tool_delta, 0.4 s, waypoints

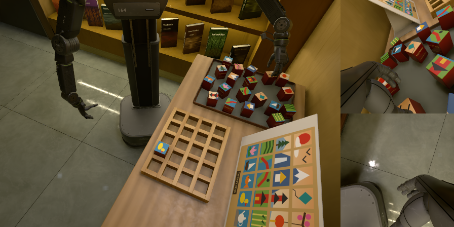R -445 1058 766, 63 61 48, -40 78 -48, 81, tips 13 -10 103, 18 89 104, 3 90 105, -11 90 102, -24 88 86. L 530 653 752, 0 100 0, -11 0 99, 51, tips 13 -7 105, 20 -71 106, 6 -71 106, -9 -34 55, -18 -33 50. Base. Camera 1608, 4 81 59, 100 -4 0

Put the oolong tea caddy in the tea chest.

R500500500500500500500t500500500i500500500r500500500 L476514514500499498500t500500500i500501500m500500500r500500500l501500499 B500500500
